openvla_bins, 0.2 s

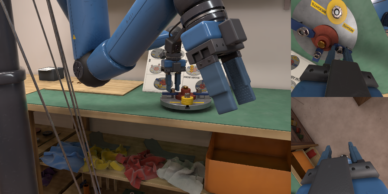R 140 4 409, 34 94 -7, -68 20 -70, 57. L 118 -38 1136, 1 97 26, -96 8 -27, 29. Base. Camera 337, -1 -97 -26

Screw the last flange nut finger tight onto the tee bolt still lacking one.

128 128 128 128 128 128 155 128 128 128 128 128 128 97 128 128 128
